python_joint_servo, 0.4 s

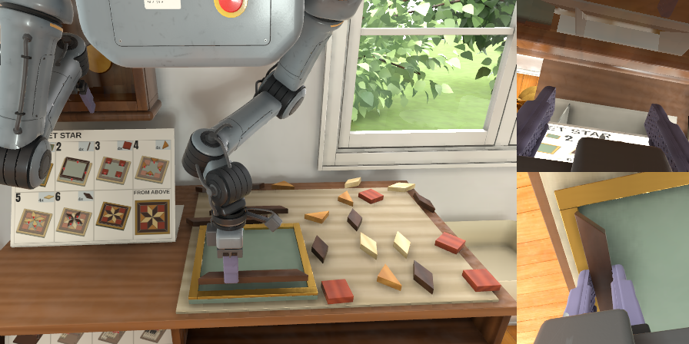R joints 39 -10 -139 108 -76 -58 134, -41 -40 66, 0 1 -100, 100 0 0, 21. L joints -18 14 8 144 84 -105 -77, 336 381 323, 56 0 -83, 0 -100 0, 94. Torso joints 567. Base. Camera -678 -65 595, 90 -5 -42, -5 -100 0
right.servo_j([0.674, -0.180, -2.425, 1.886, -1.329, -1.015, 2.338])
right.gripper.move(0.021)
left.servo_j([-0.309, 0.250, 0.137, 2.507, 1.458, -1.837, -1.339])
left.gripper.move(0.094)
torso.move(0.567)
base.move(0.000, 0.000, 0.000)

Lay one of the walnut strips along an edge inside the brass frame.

right.servo_j([0.650, -0.129, -2.402, 1.853, -1.273, -1.044, 2.224])
right.gripper.move(0.012)
left.servo_j([-0.310, 0.251, 0.137, 2.508, 1.456, -1.838, -1.337])
